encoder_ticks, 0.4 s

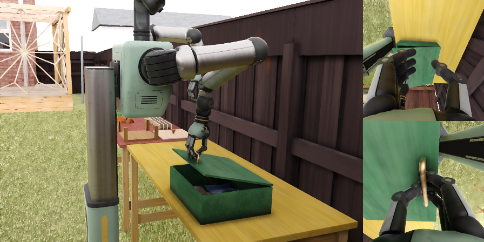R joints 102 1 -116 120 -57 7 26, 293 26 223, -18 0 -98, -98 0 18, 0, tips 0 -2 143, 23 -1 144, 0 10 147, -23 -2 144. L joints 145 56 -127 129 -79 26 -23, 419 291 442, 4 -1 -100, 100 0 4, 32, tips 0 26 145, 23 -24 147, 0 -24 146, -23 -24 146. Torso joints 911. Base. Camera -236 -1306 634, 32 93 -18, 94 -33 1
3212,2061,724,3410,1399,2131,2340,0,0,-2,143,23,-1,144,0,10,147,-23,-2,144,3693,2684,600,3517,1148,2342,1782,32,0,26,145,23,-24,147,0,-24,146,-23,-24,146,911,0,0,2048

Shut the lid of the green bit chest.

3168,2039,692,3405,1409,2066,2347,1,0,15,134,23,-3,143,0,-4,141,-23,-5,142,3690,2708,583,3511,1134,2325,1748,32,0,26,145,23,-24,146,0,-24,146,-23,-24,146,911,0,0,2048
